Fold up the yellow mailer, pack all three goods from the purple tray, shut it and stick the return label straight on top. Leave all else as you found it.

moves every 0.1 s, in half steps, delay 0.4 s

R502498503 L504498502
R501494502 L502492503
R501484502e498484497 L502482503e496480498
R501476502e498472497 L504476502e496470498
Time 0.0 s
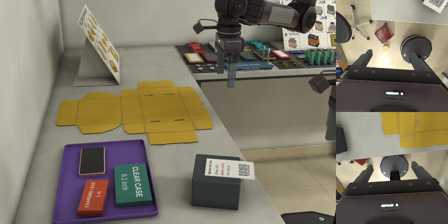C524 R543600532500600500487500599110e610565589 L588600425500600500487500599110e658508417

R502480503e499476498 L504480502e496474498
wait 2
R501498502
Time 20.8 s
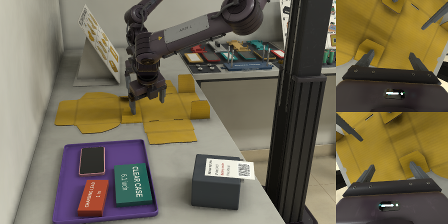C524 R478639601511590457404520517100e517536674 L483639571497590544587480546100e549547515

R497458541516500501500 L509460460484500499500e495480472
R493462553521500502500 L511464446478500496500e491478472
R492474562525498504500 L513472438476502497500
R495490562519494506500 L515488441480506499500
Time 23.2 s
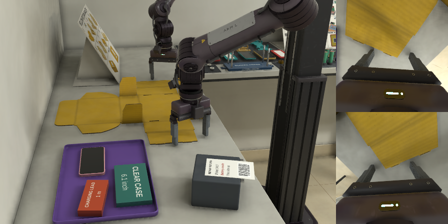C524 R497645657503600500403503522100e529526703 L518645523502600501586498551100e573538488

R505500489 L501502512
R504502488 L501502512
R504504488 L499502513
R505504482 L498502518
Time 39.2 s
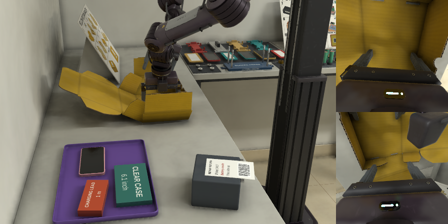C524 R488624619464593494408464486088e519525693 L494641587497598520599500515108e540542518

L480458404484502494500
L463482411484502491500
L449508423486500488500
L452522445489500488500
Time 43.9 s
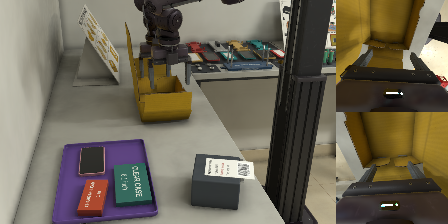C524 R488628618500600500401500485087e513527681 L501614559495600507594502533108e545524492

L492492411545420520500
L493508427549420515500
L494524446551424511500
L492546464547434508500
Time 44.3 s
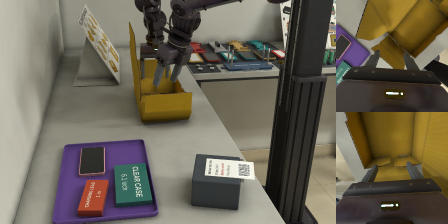C524 R488629618499600500401499484082e513527681 L497608543465592518556505583059e572517475

L490566482541448506500e500538514
L488574504529470504500
L485566520519490503500
L489534537512500504500
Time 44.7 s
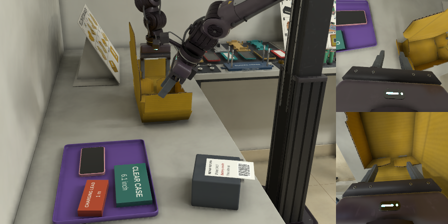C524 R488629618499600500401499484082e513527681 L495611528444580522501474596042e584514472

L493500549509500503500
L494484555506500501500
L493480556503500500500
L489482564503500500500
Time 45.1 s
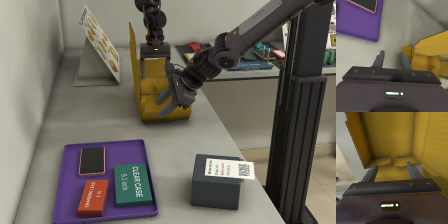C524 R488629618499600500401499484082e513527681 L492625530437573527484454587042e581524477

L488490570e477526519
L489500568e473530524
L490508563
L494516548
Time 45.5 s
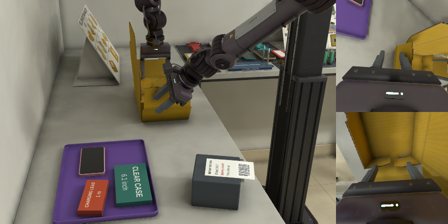C524 R488629618499600500401499484082e513527681 L490622541436571530485450585042e579528479

L497520534
L497522524
L500522517497502500500
L500518514483502497500
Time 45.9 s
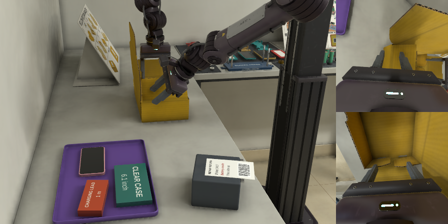C524 R488629618499600500401499484082e513527681 L488623555436571530484450585042e574535484

L499512513471500493500
L500510510465500492500
L502512506464500494500
L501516504464500494500e466516531
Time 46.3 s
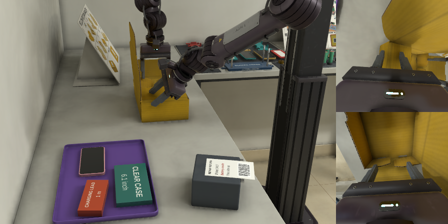C524 R488629618499600500401499484082e513527681 L487627559436572528485452586042e572538488

L501518504464502494500
L501520504465502492500
L501524502471500493500
L502528499483500497500
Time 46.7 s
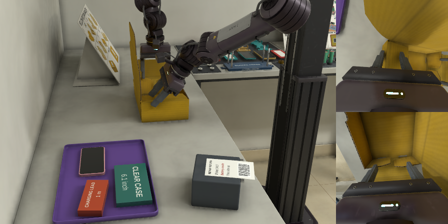C524 R488629618499600500401499484082e513527681 L487629561440579509483476596042e567542494

L503532493
L504530488
L506526484
L506520484
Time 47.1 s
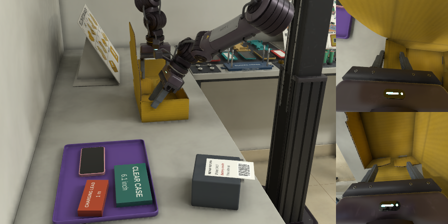C524 R488629618499600500401499484082e513527681 L487633561443582490482500598043e561545501

L506514488
hold
hold
hold
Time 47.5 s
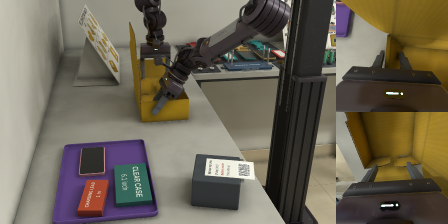C524 R488629618499600500401499484082e513527681 L487639559443582490483500599042e562546501

L502500499500500500466
hold
L502500499
hold
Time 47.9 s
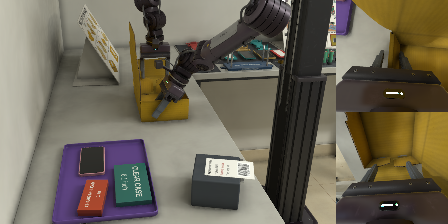C524 R488629618499600500401499484082e513527681 L488640558443582490483500599043e562546501

hold
hold
L499500496
L500496497
L500494500
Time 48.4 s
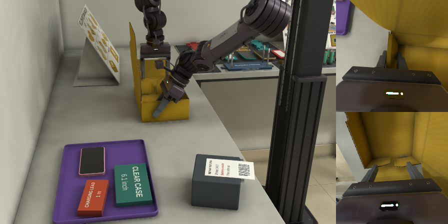C524 R488629618499600499401499484082e513527681 L488640559443582491483499599024e562546501

L500494503
L498502504
L500514503
L500520503497500500495
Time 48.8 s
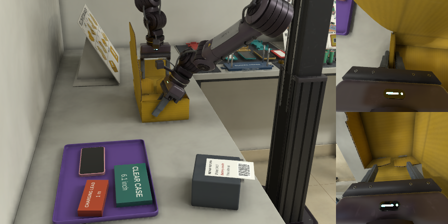C524 R488629618499600500401499484082e513527681 L488639557443582491483498598013e563545500

L501530504
L501536504499500498500
L501536504e491510516
L502530506
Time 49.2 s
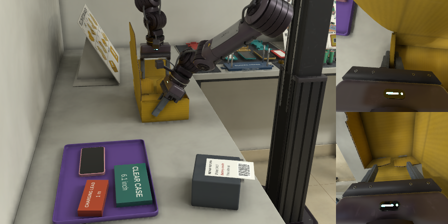C524 R488629618499600500401499484082e513527680 L488639557443582491483499598012e562546501

hold
hold
hold
hold
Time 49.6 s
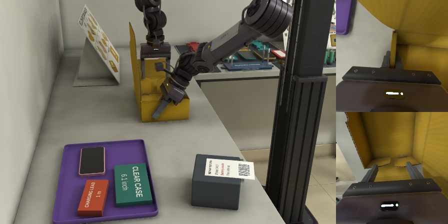C524 R488629618500600500401500484082e513527680 L488642557444582490482500598010e561546502

R501492512492518506461 L500516507
R495468518481536511500 L500508507
R483438531468556517500e549468605 L500504507
R474424550460572520500e571454623
R468442583455578516500e595450622
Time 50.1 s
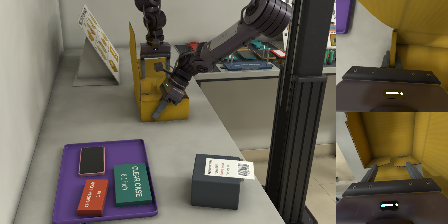C524 R488628619498600498401498490082e514527683 L488642557444582490483500598010e561546502

R462468609452580509500e599446604
R460486613451580503500
R462498602451580500500
R468512581451578495500
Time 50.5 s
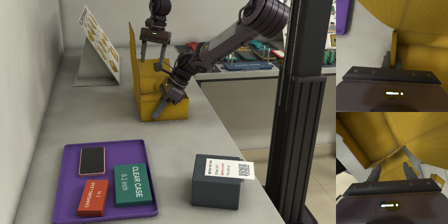C524 R482615630478595477410490542048e529519708 L488642558445583490483500599010e561546502

R478528552450574491500
R485552520456560489500
R488570494463544492500
R495572475475524496500
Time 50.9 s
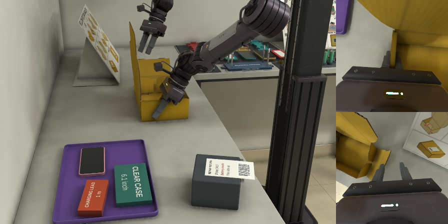C524 R473614653459583462451515586042e545510721 L488642558445583490483500599010e562546502

R499560464486508498500
R505524458490500500500
R511486453492500499500e491504494
R513462445493500497500
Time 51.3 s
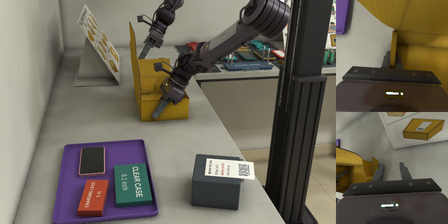C524 R470628653450574455484543589042e546521717 L488642558445583490483500599010e562546502

R511456436496500501500
R515464424
R518474414
R517490413
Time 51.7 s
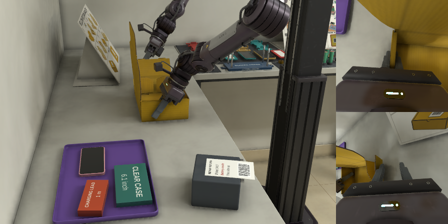C524 R471627643451572450485549586042e544523715 L488642558445583490483500599010e562546502

R517504420
R512514440e483530468
R508522463
R507522475
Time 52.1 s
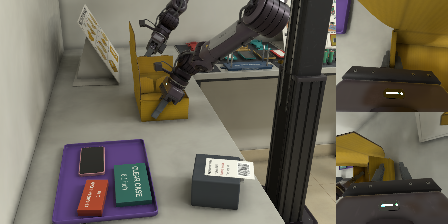C524 R475622625451571450485550585042e543527712 L488642558445583490483500599010e562546502

R509522482502498499500
R507518485516498501500 L500504500
R505514489529500504500
R504512492535500505500
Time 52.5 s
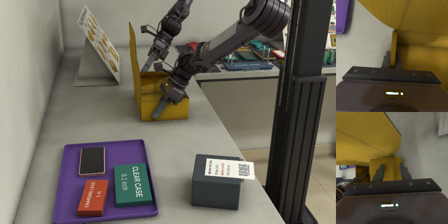C524 R476626616450571450485550585042e541533706 L488642558445583490483500598010e562546502

R504512495536500506500
R503514498536498506500
R503516498536498506500
R503522498533500506500e477518460
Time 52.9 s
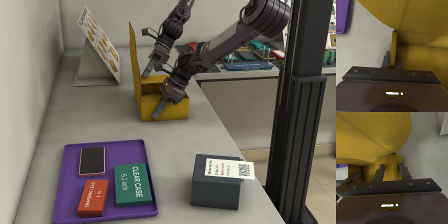C524 R477629614448578466483530594042e538536702 L488642558445583490483500598010e562546502

R503524500529500504500
R501526504
R500528507506500501497
R499526513503502500490
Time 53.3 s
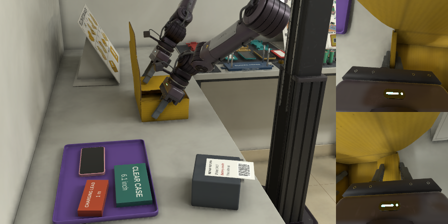C524 R477632613444581484482507598043e535540694 L488642558445583490483500598010e562546502

R500524517
R500520517500500500504
R502514513
R501506509
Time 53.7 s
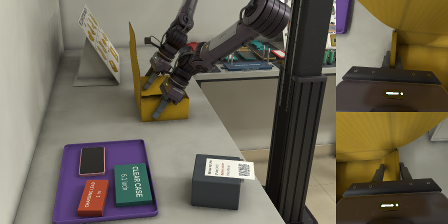C524 R477637614444582490482500598038e534542690 L488642558445583490483500598010e562546502

hold
R502504506
hold
hold
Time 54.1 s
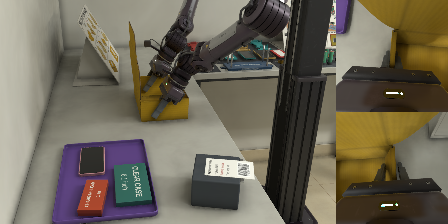C524 R477640616444582489482500598036e534542691 L488642558445583490483500598010e562546502

hold
R501500502500500500466
hold
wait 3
R499500506
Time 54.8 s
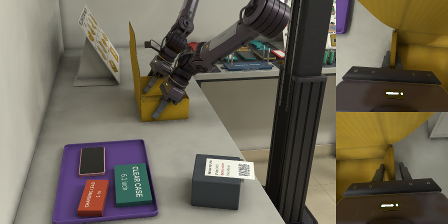C524 R477640616444582490482500598042e534542691 L488642558445583490483500598010e562546502

R501498504
R501494502
R502494499
R502494496
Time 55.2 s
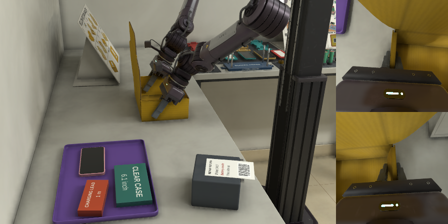C524 R477640616444582489482502598020e535542691 L488642559445583491483500599010e562547502

R502500496
R502512496501500502497
R504520495500500500497
R504528495
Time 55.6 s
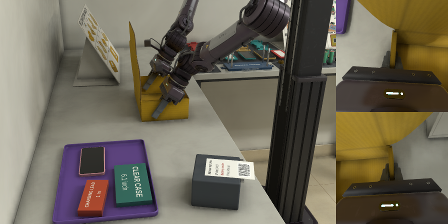C524 R477639617444582489483501598011e535542692 L488642559445583491483500599010e562546502

R504534495
R504534495
R505532497500498497500
hold
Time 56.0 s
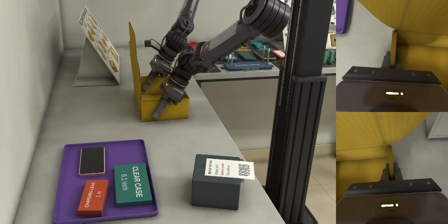C524 R476640617443581490483500599011e535543690 L488642558445583490483500598010e561546502

hold
hold
R504530495
hold
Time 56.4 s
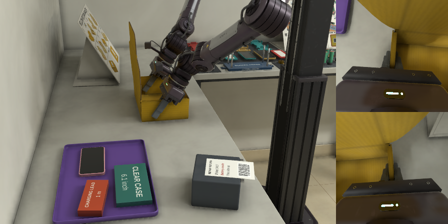C524 R476641617443582490483500599010e535543690 L488642558445583490483500598010e561547502

hold
R504518495e493502490
R504506495
R504498495
R504490495
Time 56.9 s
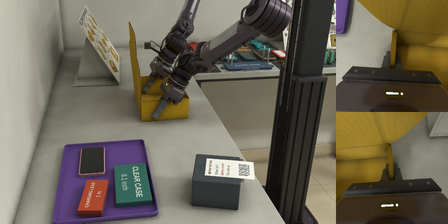C524 R476642617444582490483500599010e535543690 L488642558445583490483500598010e561547502

R503488493
hold
R503502493
R503512493
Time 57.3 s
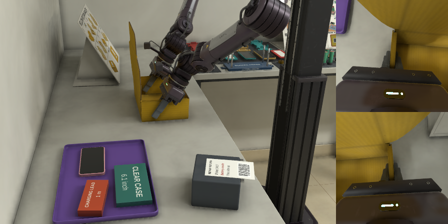C524 R477641617445583491483500598010e534542691 L488642558445583490483500598010e562547502

R503516493
R504520495
R504526495
R504532495
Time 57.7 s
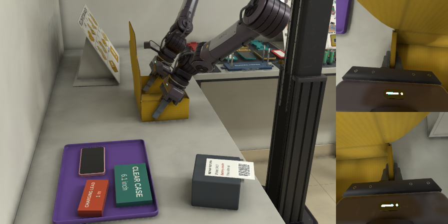C524 R476642617444583491483500598009e534543690 L488642558445583490483500598010e562546502

hold
hold
hold
hold
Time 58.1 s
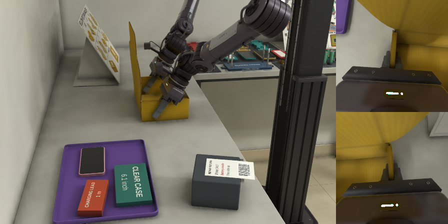C524 R476642617444583491483500599010e534543689 L488642558445583490483500598010e561546502

R502524496500498503540 L498504501500500503540
R500518497 L498502501500500503540
R500512497 L497500502500500503540
R499506498 L497498502500500503540
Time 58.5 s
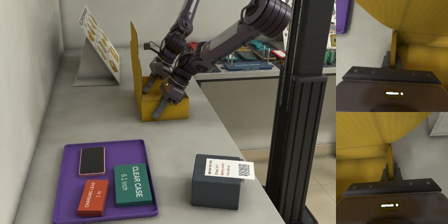C524 R476642617445583491483500599010e534543689 L488642558445583490483500598010e561547502

R497500500 L497496502500498503540
R498490501 L497490502500498503540
R508468504 L508468504500500503540
R522442507500498503500e500472534 L525440504500502503540
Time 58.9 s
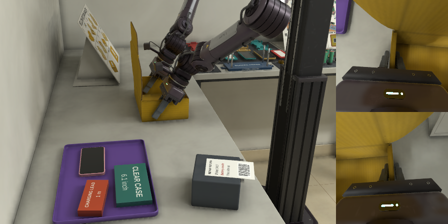C524 R477642617445583490482500598031e534543690 L488642558445583490483500598032e562547502

R539416514502490499500e503456554 L546414500498510497538
R552402522507480495500e511446565 L559402493494522492500
R551412535516460491500e512436567 L566414479489540484500
R546432548522440487500 L569436462486556476500e572464445
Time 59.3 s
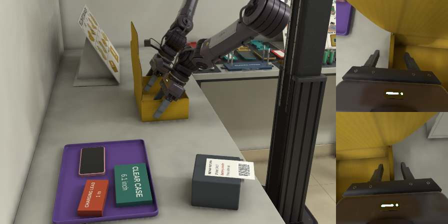C524 R478635618444583490481500598050e535540695 L490635559444582490483500598085e563544498

R539454556524428486500 L570462432487552475500e581460451
R532468560523420491500 L574486403488538476500
R527480559521414495500 L577500386492526479500
R525488561518412497500 L578508378496518481500
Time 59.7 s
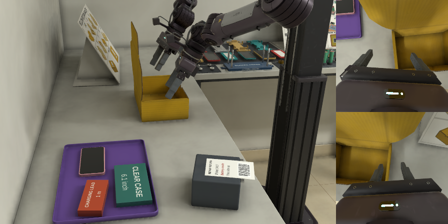C524 R489617625454587484453492588050e538525710 L504616555452588499512508599109e574535485

R524490559514412500500 L577512376496516481500
R522490560514414500500 L575512377495516482500
R517492552512430499500 L575510377495516482500
R512494538509448499500 L575508377497516482500
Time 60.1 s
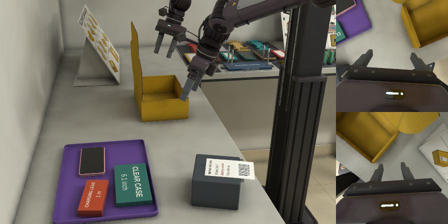C524 R495611639472592474410483540050e542511719 L520615531467594503535510593109e587517473

R506498520504470499500 L577510376497514482500
R505500507 L574510375495514482500
L575508377495516482500
L574508378496516483500
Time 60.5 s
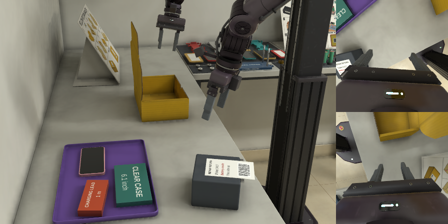C524 R499610650487595471402483486050e545504722 L537617504481598503548507587109e594497468

L563506398497512485500
L546504426498510490500
L527502462
hold
